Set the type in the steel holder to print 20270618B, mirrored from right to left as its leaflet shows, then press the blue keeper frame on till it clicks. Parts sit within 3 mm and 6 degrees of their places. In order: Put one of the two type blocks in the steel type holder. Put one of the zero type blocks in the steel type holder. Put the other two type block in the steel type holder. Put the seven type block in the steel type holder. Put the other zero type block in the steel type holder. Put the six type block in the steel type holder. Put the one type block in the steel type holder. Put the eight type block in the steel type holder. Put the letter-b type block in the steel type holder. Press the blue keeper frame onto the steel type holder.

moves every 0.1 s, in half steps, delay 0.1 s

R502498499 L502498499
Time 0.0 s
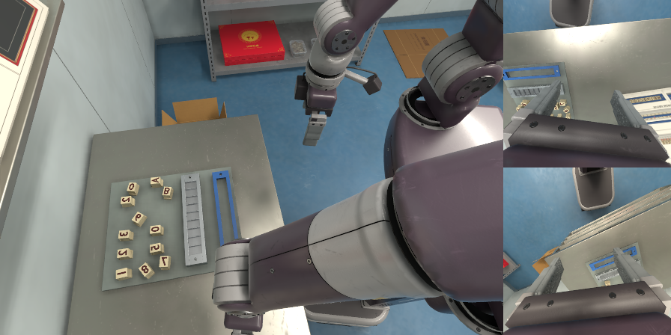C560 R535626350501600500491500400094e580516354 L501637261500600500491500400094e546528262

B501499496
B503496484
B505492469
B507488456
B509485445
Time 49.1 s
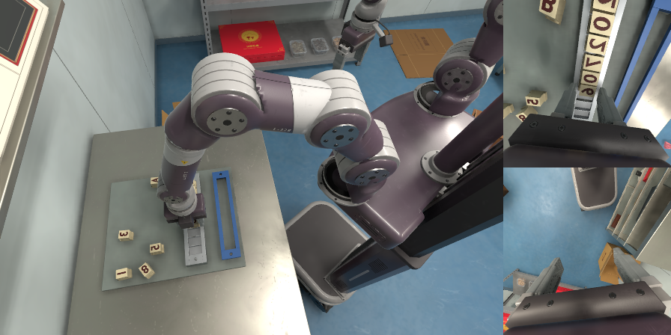C560 R576649425501600499424500435094e612540397 L462691315500600500599500517040e494571318

L472482477501498502500
L453490461499498502500
L434494446499498502500
L423496437497496505500
L418498434497496505500
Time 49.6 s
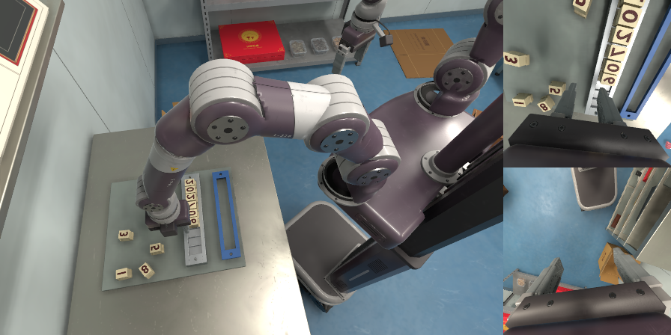C560 R577649425501600499424500435094e612540397 L452686306499600500598501518040e492573313

L416502433497496505500
L418506434498496507500
L421510435496496507500
L426512440
L445512455497498505500
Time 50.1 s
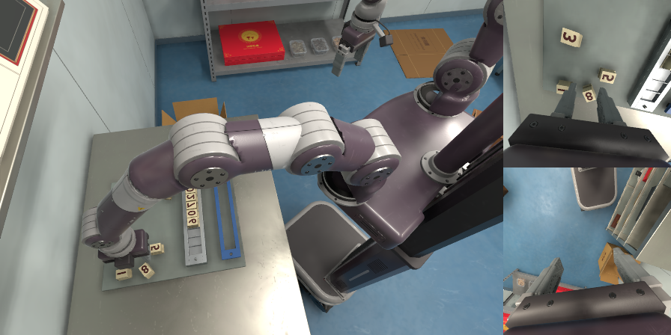C560 R576649425501600499424500435094e612540397 L429688288495600498597505522040e484588304

L464512471
L483508486
L497502497
hold
hold
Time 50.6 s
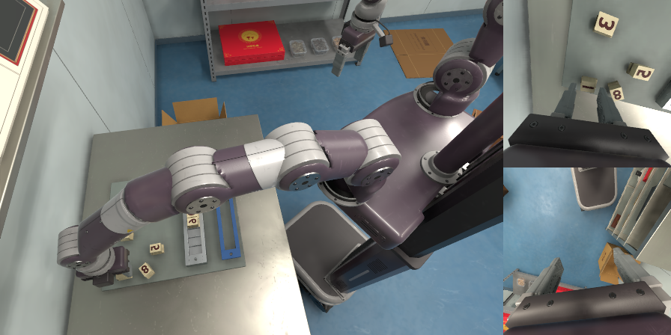C560 R576649425501600499424500435094e612540397 L420691281494600497597507523040e481600301

L502514499
L502530499
L502530499
L502518499
L502508501
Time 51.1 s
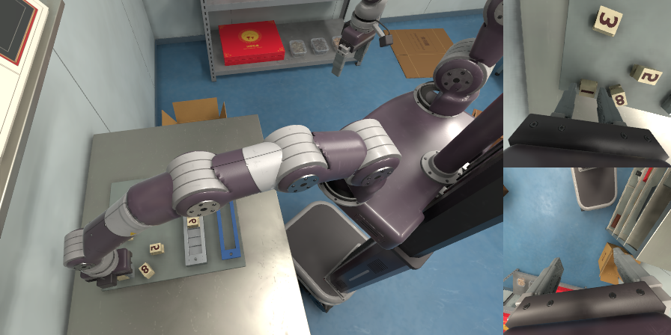C560 R576649425501600500424500435094e612540397 L420696281493600497597507523040e481604300

L502500501
hold
L502496499498500501460
hold
hold
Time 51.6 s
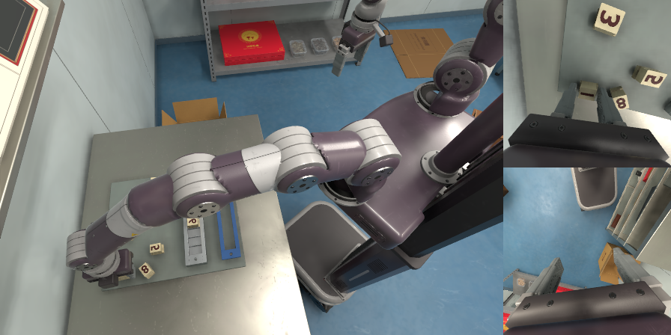C560 R577649425501600499424500435094e612540397 L420697281493600496597508522031e481605301

hold
hold
hold
L502486499
L504472499
L504454501
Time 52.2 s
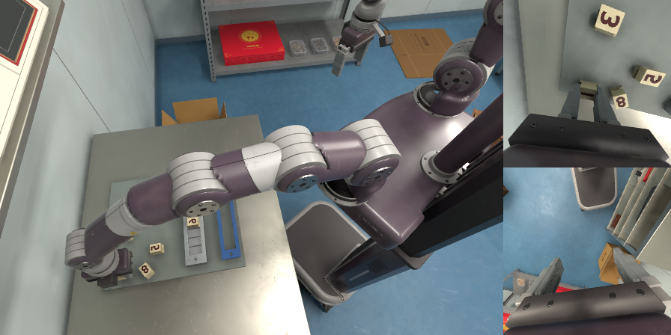C560 R576649425501600500424500435094e612540397 L420695281493600496597508522027e481604301

L507446502
L517452510
L532468518
L553476532502502499500
L571478544
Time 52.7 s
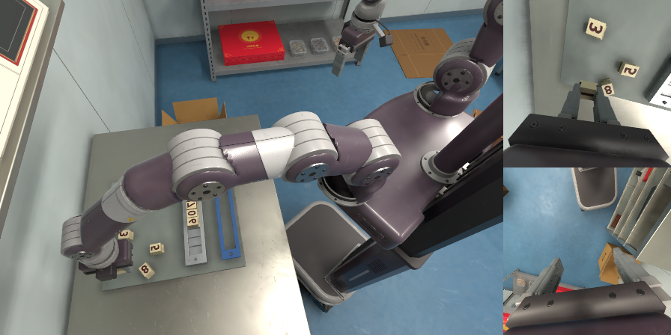C560 R576649425501600500424500435094e612540397 L424685284492600496597508522027e484591302

L583482551500504500500
L589486555499504498500
Re500502500 L591492557501504498500e529442527
L589498555501504498500
L586504552501504498500
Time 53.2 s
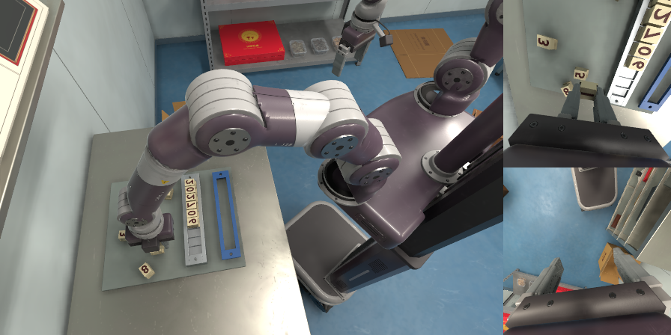C560 R577649425501600499424500435094e612540397 L447682299492600496598509519027e493571309

L578508548
L561512537499502498500
L541516526
L520510513
hold
